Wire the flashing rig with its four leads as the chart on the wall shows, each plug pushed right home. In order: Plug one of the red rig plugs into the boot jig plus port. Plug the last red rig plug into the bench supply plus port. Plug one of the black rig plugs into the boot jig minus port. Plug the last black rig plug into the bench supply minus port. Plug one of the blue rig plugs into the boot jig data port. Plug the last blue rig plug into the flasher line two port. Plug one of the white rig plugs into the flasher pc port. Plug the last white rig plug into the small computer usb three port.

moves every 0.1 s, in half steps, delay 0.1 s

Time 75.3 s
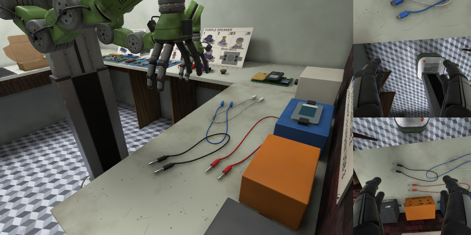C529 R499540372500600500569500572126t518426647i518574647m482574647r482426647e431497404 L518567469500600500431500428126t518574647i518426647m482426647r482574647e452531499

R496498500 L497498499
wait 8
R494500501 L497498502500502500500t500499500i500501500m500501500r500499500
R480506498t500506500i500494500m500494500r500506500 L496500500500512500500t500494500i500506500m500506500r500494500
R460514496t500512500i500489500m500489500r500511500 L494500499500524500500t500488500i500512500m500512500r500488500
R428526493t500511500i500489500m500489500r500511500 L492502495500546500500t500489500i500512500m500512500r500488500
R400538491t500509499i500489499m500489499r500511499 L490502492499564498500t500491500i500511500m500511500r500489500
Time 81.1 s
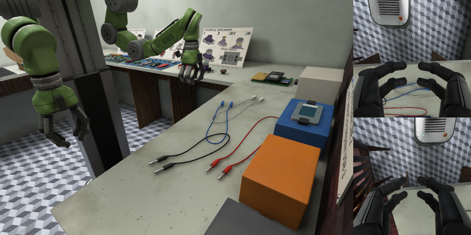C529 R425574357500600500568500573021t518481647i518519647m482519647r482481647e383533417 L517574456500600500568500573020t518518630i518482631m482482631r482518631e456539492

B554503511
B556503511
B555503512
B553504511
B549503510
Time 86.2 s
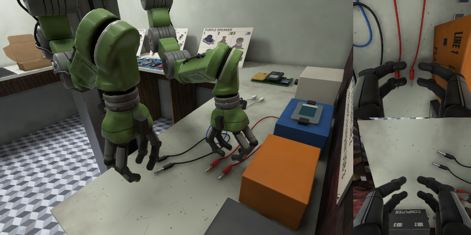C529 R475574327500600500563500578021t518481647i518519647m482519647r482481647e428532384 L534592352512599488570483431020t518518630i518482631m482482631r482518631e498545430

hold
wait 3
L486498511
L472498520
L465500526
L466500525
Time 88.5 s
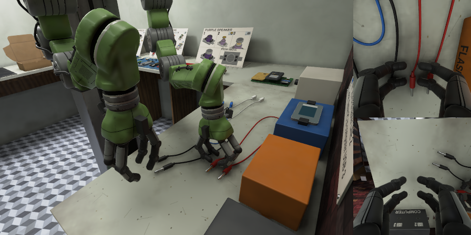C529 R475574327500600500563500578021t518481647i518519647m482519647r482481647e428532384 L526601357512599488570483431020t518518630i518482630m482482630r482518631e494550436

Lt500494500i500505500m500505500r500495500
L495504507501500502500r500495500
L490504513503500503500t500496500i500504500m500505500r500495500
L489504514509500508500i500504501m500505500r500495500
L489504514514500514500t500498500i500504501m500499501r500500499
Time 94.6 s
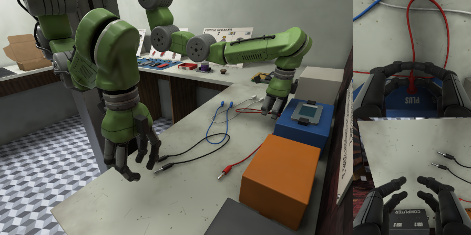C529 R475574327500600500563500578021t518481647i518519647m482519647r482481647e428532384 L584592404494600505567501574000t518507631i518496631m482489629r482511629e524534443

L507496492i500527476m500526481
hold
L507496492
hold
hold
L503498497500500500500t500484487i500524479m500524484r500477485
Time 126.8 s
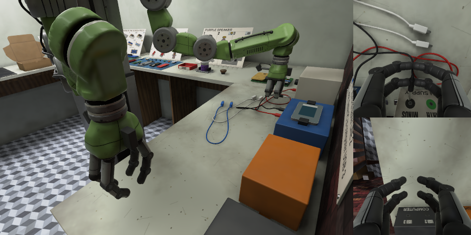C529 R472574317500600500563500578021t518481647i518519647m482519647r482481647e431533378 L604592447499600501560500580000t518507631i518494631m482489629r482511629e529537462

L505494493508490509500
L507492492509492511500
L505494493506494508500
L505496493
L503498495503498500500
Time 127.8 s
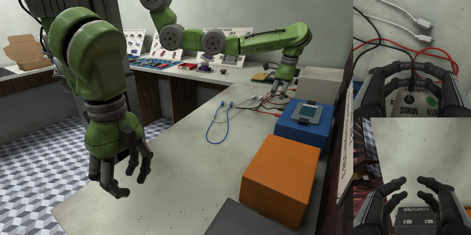C529 R472574317500600500563500578021t518481647i518519647m482519647r482481647e430533378 L607591444492599507555499584000t518507631i518494631m482489628r482511629e537531458

L509498492497500497500
L512500490487500484500
L513502487480500472500
L513502487479500468500
L511500488480500470500t500481484
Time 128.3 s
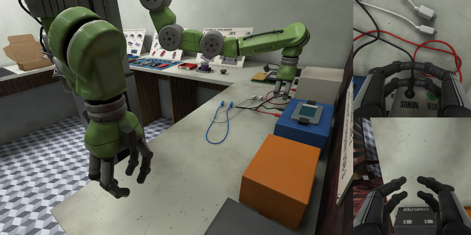C529 R472574317500600500563500578021t518481647i518519647m482519647r482481647e431533378 L610592442501600500555499584000t518507631i518494631m482489629r482511629e535534459

L514496489486500480500
L517492486m500525482
L520492484
L516494485
hold
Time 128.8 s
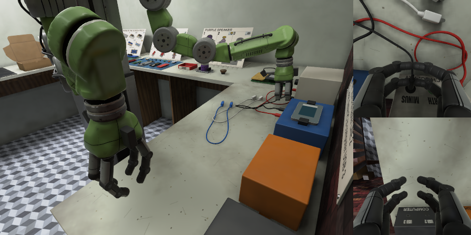C529 R472574317500600500563500578021t518481647i518519647m482519647r482481647e431533378 L613593440514599491555499583000t518507631i518494631m482488630r482510629e529540461

hold
hold
hold
L503494497t500482485m500525482
L500498500500500500500t500488490i500519485m500519488r500482489
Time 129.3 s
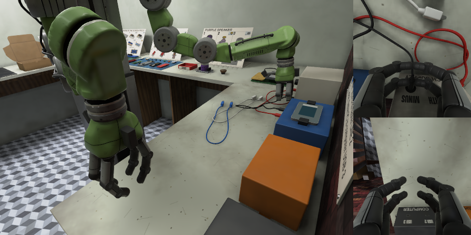C529 R472574317500600500563500578021t518481647i518519647m482519647r482481647e431533378 L613593439515599491555499584000t518507631i518494631m482489630r482511629e530539461

Lt500501496i500502495m500505496r500496497
L499500498t500510499i500490499m500495500r500506501
Lt500511500i500487500m500493501r500508502
L500498500t500511502i500486502m500492502r500508502
L495490504t500504500i500493501m500495501r500505501
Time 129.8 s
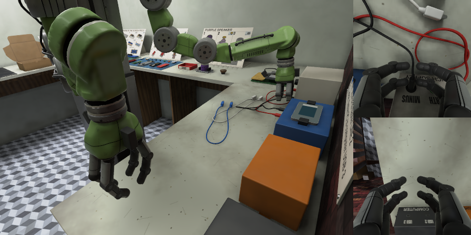C529 R472574317500600500563500578021t518481647i518519647m482519647r482481647e431533378 L614594439514599491555499583015t518516630i518485630m482484630r482516630e529540461

L488478507i500498500m500499501r500501500
L480466514t500499500i500501500m500501500r500499500
L475456517
L480458514
L488470510
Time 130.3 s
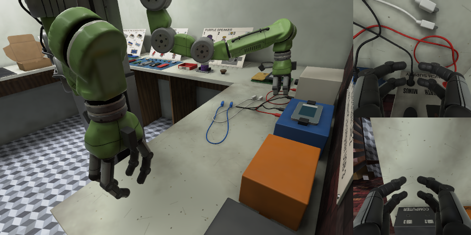C529 R472574317500600500563500578021t518481647i518519647m482519647r482481647e431533378 L610586442515598491555499584021t518518631i518482631m482482631r482518631e526539462

L494486505
L497494503
hold
hold
B500501500
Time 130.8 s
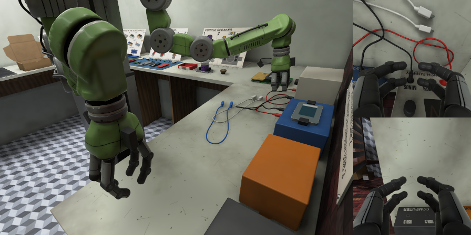C529 R472574317500600500563500578021t518481647i518519647m482519647r482481647e431533378 L609583443514599491555499584020t518518631i518482631m482482631r482518631e526538463

B499507500
B497519500
B495532500
B493543500
B491551500
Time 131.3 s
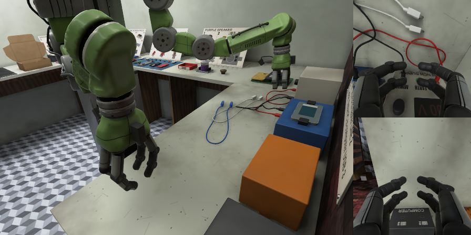C529 R476575324500600501563499578021t518481647i518519647m482519647r482481647e434533385 L613583450515599492555499583020t518518631i518482631m482482631r482518631e529538469

B491555500
B491555500
B492551500
B493543499
B494533500
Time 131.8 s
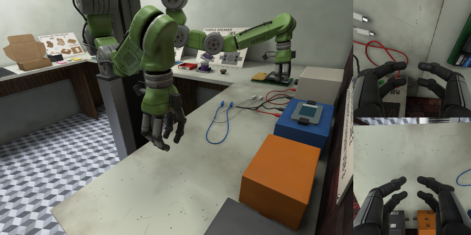C529 R491574351500600500563500578021t518481647i518519647m482519647r482481647e448533409 L628584477514599491555500584020t518518631i518482631m482482631r482518631e543538494

B496520500
hold
hold
hold
hold
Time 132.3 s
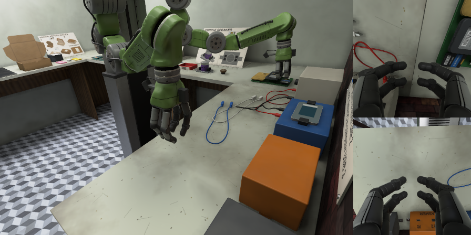C529 R494574356500600500563500578021t518481647i518519647m482519647r482481647e453534418 L631583482514599491555499583020t518518631i518482631m482482631r482518631e548538502

hold
hold
hold
hold
hold
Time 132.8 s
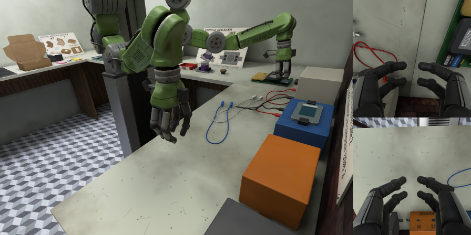C529 R494574357500600500563500578021t518481647i518519647m482519647r482481647e453533418 L631583483514599491555500583020t518518631i518482631m482482631r482518631e548538502

hold
Lt500503504i500496504m500497504r500503504
Lt500516512i500483513m500483513r500517513
Lt500533516i500462517m500462517r500538517
Lt500544512i500452511m500451511r500548511
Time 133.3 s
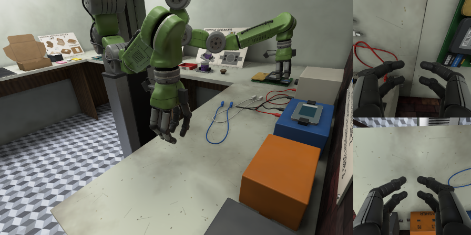C529 R494574357500600500563500578021t518481647i518519647m482519647r482481647e453533418 L631583482514599491555499583030t518523636i518477636m482477636r482523636e548538502

Lt500536505i500465504m500465504r500535504
Lt500524499i500478498m500478498r500522498
hold
Li500495499
hold
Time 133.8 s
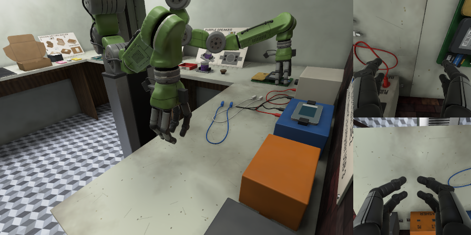C529 R494574357500600500563500578021t518481647i518519647m482519647r482481647e453533418 L631583482514599491555499583126t518573647i518427647m482427647r482573647e548538502

Lt501495500i500503500m500503500r500497500
L492498499500496500500t501487500i500510500m500509500r500491500
L483496495500490500500i500512500m500512500r500488500
L470492488501480502500t500491500i500511500m500511500r500489500
L461490483503474503500t500494500i500511500m500511500r500489500
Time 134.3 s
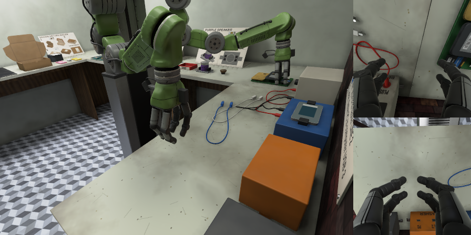C529 R494574357500600500563500578021t518481647i518519647m482519647r482481647e453533418 L629583481515599492551499586108t519561647i518437647m482437647r482563647e546538502

L455492483503470503500i500512500m500511500r500489500
L455492483503468503500t500496500i500512500m500511500r500489500
L455490483503468503500t500495500i500512500m500511500r500489500
L455490480503468503500t500493500i500512500m500511500r500488500
L454492481503468503500t500492500i500512500m500512500r500488500
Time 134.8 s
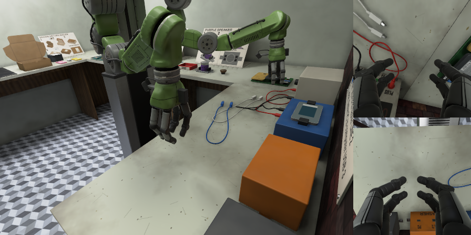C529 R494574357500600500563500578021t518481647i518519647m482519647r482481647e453533418 L618581476514599499524498597084t519553647i518454647m482453647r482547647e538538500

L455494483501468504500t500491500i500512500m500512500r500488500
L458496483501468504500t500491500i500512500m500512500r500488500
L459498482501468504500t500491500i500512500m500512500r500488500
L462502485501468504500t500491500i500512500m500512500r500488500
L463504486501466504500t500488500i500511500m500513500r500488500
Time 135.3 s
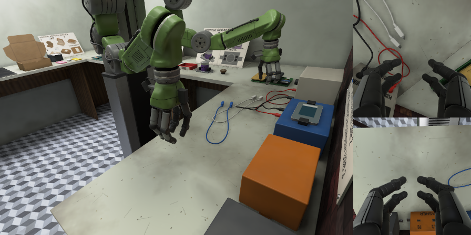C529 R494574357500600500563500578021t518481647i518519647m482519647r482481647e453533418 L606580471511599504494497600053t519540647i518471647m482470647r482530647e531536499

L463504486501466504500t500488500i500505500m500506500r500494500
L462502485500468503500t500487500i500505500m500506500r500495500e486498499
L462502485500468503500t500494499i500502499m500502499e487504497
L463504486499468506500t500492498i500514496m500514496r500486496e489502499
L463502486499468506500t500497500i500501500m500501500r500499500e490500498
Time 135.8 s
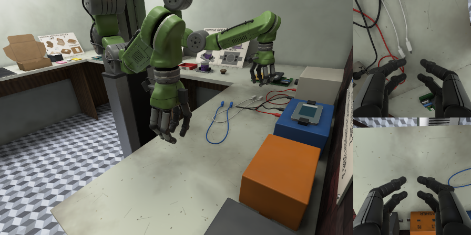C529 R494574357500600500563500578021t518481647i518519647m482519647r482481647e453534418 L597581467507600507464496593027t519524647i518481646m482481646r482520647e526535499

L463504486498468504500t500496499i500505499m500505499r500494498e489502499
L463504486500468503500t500487496i500514494m500514494r500486494e489502499
L463504486500466503500t500498500i500496501m500496501r500504501e489502499
L463502486498466504500e490502500
L463504486498468504500t500506503e490504500
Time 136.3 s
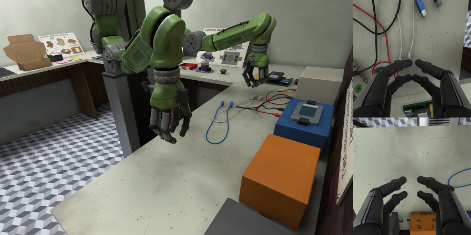C529 R494574357500600500563500578021t518481647i518519647m482519647r482481647e453533418 L587582463502600507438495578009t519515645i518490644m482489644r482511644e523535499

L463504486498468504500e488504502
L463504486498468504500e488504502
L463504486498468504500e487504503
L463504486498470504500e485504504
L460506486497474503500e484504505
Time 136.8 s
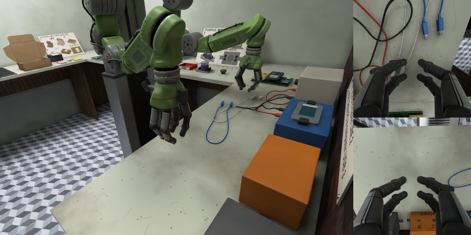C529 R494574357500600500563500578021t518481647i518519647m482519647r482481647e453534418 L577583459496600506418494557022t519519647i518481646m482481647r482519647e519537500

L459510484498478501500e482508507
L456512484498482501500
L455514483500486503500
L456514484500488503500
L460514486498488501500
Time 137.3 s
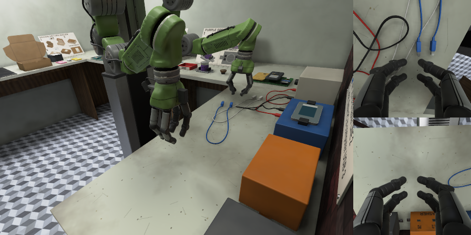C529 R494574357500600500563500578021t518481647i518519647m482519647r482481647e453534418 L566586454494600504409493542022t519519647i518481646m482481647r482519647e514538502

L470510488498492501500
L479506494498494501500
hold
L496500501
hold
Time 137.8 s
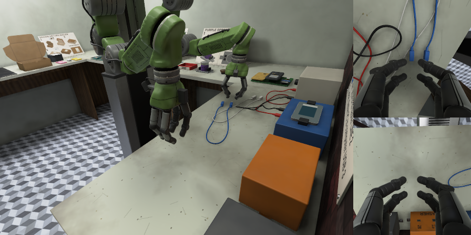C529 R494574357500600500563500578021t518481647i518519647m482519647r482481647e453534418 L560589452493600503407493536022t519519647i518481646m482481647r482519647e511538504

hold
hold
hold
L500500503
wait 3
L500510503
L499524506
L499532506
L499534506t500497500i500502500m500503500r500497500
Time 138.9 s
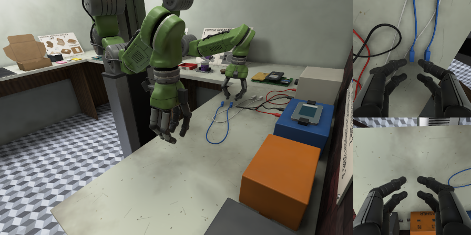C529 R494574357500600500563500578021t518481647i518519647m482519647r482481647e453534418 L560590452493600503407493536022t519519647i518481646m482481647r482519647e510540504

L499526506t500494500i500505500m500505500r500495500
L500514503
L498506501t500494500i500505500m500505500r500495500
Lt500494500i500505500m500505500r500495500
Lt500494500i500505500m500505500r500495500
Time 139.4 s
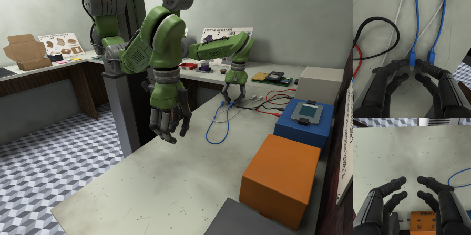C529 R494574357500600500563500578021t518481647i518519647m482519647r482481647e453534418 L560597453493600503407493536013t519514647i518485647m482485647r482515647e510543505

Lt500500499i500500499m500505500r500495500
Li500500499m500505500r500495500
Lm500505500r500495500
Lt500492498i500509497m500507497r500493497
Lt500481492i500526488m500522487r500478487
